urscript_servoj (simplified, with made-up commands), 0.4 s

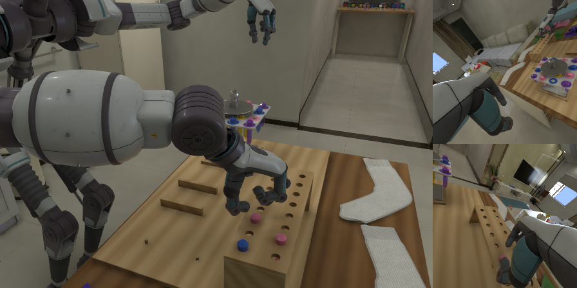R joints 113 42 -85 70 102 -53 -26, 928 -234 153, 1 2 -100, 68 74 3, 17, tips 24 32 134, 26 84 135, 9 54 93. L joints 84 78 -32 105 90 -77 -2, 672 482 347, 1 0 -100, -91 42 -1, 17, tips 22 -32 153, 23 -85 155, 9 -54 93. Torso joints 410. Base. Camera 1095 -751 571, -39 80 -45, 90 44 -1
right: servoj([1.9643, 0.7389, -1.4907, 1.2134, 1.7717, -0.9187, -0.4548])
right: rq_move(219)
right: set_thumb([0.024, 0.032, 0.134])
right: set_index([0.026, 0.084, 0.135])
right: set_middle([0.009, 0.054, 0.093])
left: servoj([1.4582, 1.3659, -0.5500, 1.8350, 1.5741, -1.3406, -0.0307])
left: rq_move(218)
left: set_thumb([0.022, -0.032, 0.153])
left: set_index([0.023, -0.085, 0.155])
left: set_middle([0.009, -0.054, 0.093])
set_torso([0.410])
set_base([0.000, 0.000, 0.0000])

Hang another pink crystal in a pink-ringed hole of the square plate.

right: servoj([1.9234, 0.7319, -1.4740, 1.1830, 1.7799, -0.9087, -0.5192])
right: set_thumb([0.024, 0.031, 0.134])
right: set_index([0.026, 0.085, 0.135])
right: set_middle([0.008, 0.054, 0.093])
left: rq_move(219)
